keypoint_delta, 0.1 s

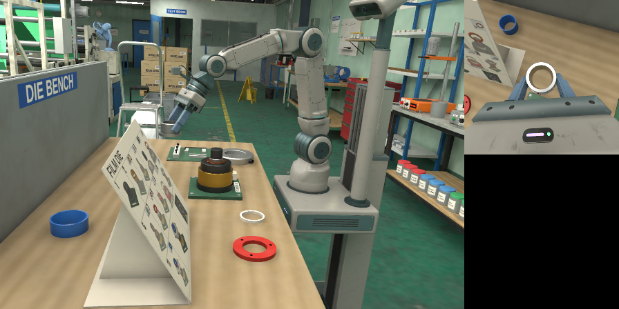R -168 254 1147, -50 83 -26, -45 0 89, 57. Base. Camera 471, 2 28 96, 100 -6 0

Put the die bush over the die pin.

R559492509476499527507499517 B500500500
